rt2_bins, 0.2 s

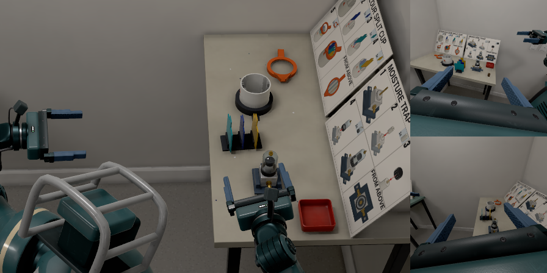R 352 -195 1219, 79 59 -12, 61 -77 20, 110. L 308 246 1154, 65 -74 -17, -76 -64 -10, 110. Base. Camera -428 -492 2274, 59 31 -75, 49 -87 1

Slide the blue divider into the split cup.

0 128 128 128 128 128 128 0 128 128 128 128 128 128 0 139 151 114
